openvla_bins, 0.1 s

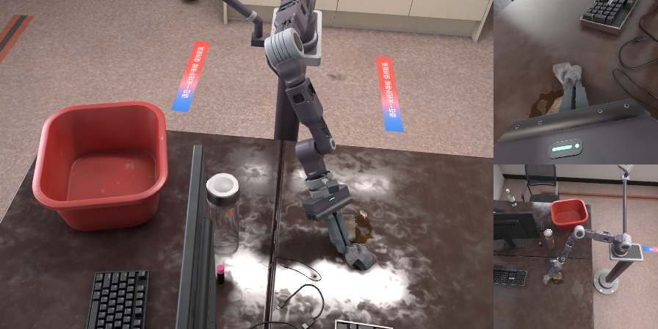R 239 201 1294, 36 92 16, -83 39 -39, 5. Camera 1096, 2 -68 -73

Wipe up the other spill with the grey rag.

123 118 137 129 127 129 0
